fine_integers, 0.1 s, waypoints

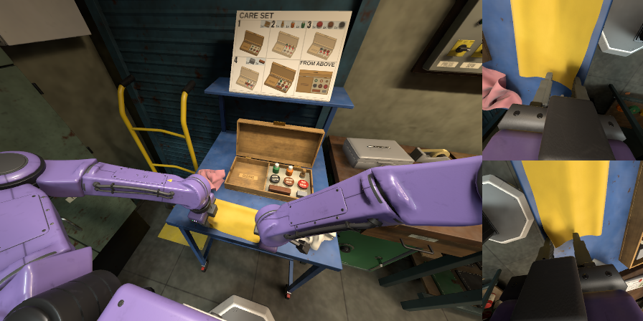R 362 -7 846, 26 -1 -97, 97 -2 26, 40. L 370 216 844, 14 0 -99, -99 2 -14, 40. Base. Camera 129 23 1411, 69 20 -69, 27 -96 0
36189,-677,84567,21043,20565,2707,3980,36993,21637,84448,-21244,21745,-1528,3977,0,0,0

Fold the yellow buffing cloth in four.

36231,-762,85511,21036,20560,2706,3980,37023,21661,85284,-21294,21785,-1482,4435,3,0,1
